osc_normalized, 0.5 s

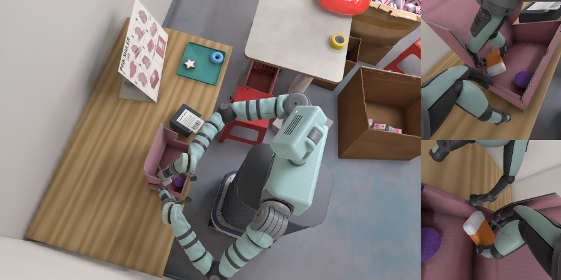R 508 147 890, 23 -22 -95, 66 75 -1, 37, tips 12 15 104, 17 64 105, 3 65 105. L 444 223 890, -21 -23 -95, -90 42 9, 61, tips 13 -3 104, 18 -76 105, 3 -75 105. Base. Camera 303 481 2380, 4 -36 -93, -94 -32 8

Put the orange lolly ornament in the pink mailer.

[-0.017, -0.043, -0.365, 0.000, 0.000, 0.000, 0.44, 0.000, 0.000, 0.000, 0.000, 0.000, 0.000, 0.000, 0.000, 0.000, 0.000, -0.002, 0.000, 0.000, 0.000, 0.000, -0.51, 0.000, 0.000, 0.000, -0.003, 0.003, 0.006, 0.000, 0.000, 0.000, 0.000, 0.000, 0.000]
